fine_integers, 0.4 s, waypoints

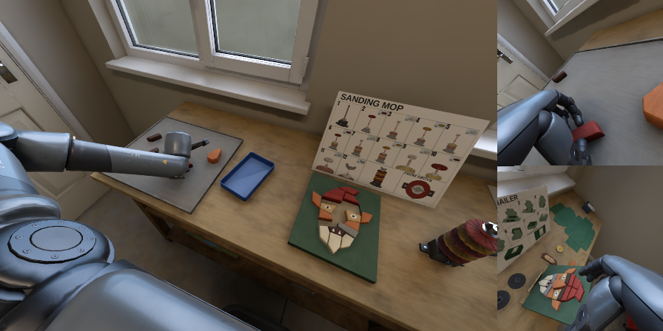R 488 -586 1218, -12 21 -97, -13 -97 -19, 96, tips 17 -13 122, 29 106 123, 6 107 125, -18 107 121. L 502 464 801, 0 0 -100, -45 -89 0, 9, tips 18 -27 108, 25 -61 110, 6 -44 75, -13 -40 66. Base. Head 22 48. Camera 123 29 1377, 62 25 -74, 37 -93 0
48812,-58579,121757,-29246,1739,2024,9600,1688,-1272,12193,2906,10598,12349,560,10701,12461,-1797,10681,12107,50163,46391,80080,-30533,7284,-62,885,1755,-2686,10819,2519,-6090,10963,560,-4354,7466,-1310,-4012,6634,0,0,0,3838,8388

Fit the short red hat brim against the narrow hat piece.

48814,-58584,121726,-29248,1737,2026,9600,1682,-1267,12195,2905,10593,12350,560,10697,12462,-1797,10676,12109,50156,46387,80090,-30536,7291,-64,0,1837,-3117,10637,2515,-5650,10736,560,-4354,7166,-1310,-4012,6334,-5,8,1,3823,8385
